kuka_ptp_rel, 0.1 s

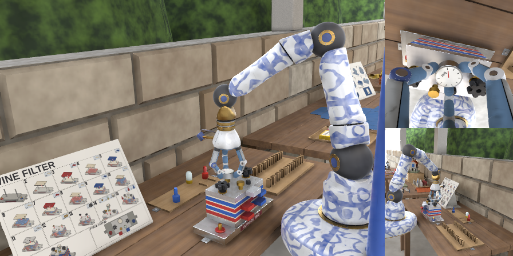R joints 36 13 58 119 -14 55 136, 410 96 157, 0 0 -100, -30 -96 0, 39, tips 0 -28 146, 24 13 146, -23 14 146. Torso joints 482. Base. Camera -229 998 630, 63 -73 -28, -77 -64 -5

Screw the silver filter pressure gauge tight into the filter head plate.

GRIP(16.9)
SET_thumb({thumb_x 0.0, thumb_y -13.6, thumb_z 6.6})
SET_index({index_x 16.3, index_y 8.4, index_z 8.6})
SET_middle({middle_x -14.4, middle_y 11.6, middle_z 9.5})
